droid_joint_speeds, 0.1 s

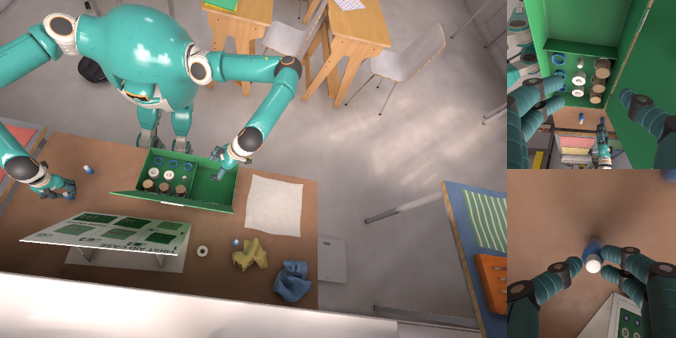R joints 96 59 -76 90 85 -79 -72, 553 -198 56, -1 -1 -100, -57 82 0, 18, tips 0 -18 145, 12 17 146, -12 17 147. L joints 50 114 -24 110 -47 72 23, 421 348 250, 4 -41 -91, 100 9 0, 56, tips 0 37 146, 12 -36 147, -12 -36 147. Torso joints 388. Base. Camera 790 392 1028, -45 12 -89, -11 98 18

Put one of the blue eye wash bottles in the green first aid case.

[0.00, 0.00, 0.00, 0.00, 0.00, 0.00, 0.00, 0.92, 0.000, 0.009, 0.000, 0.000, 0.000, 0.000, 0.000, -0.010, 0.000, 0.00, 0.00, 0.00, 0.00, 0.00, 0.00, 0.00, 0.56, 0.000, 0.000, 0.000, 0.000, 0.000, 0.000, 0.000, 0.000, 0.000, 0.000, 0.000, 0.000, 0.00]
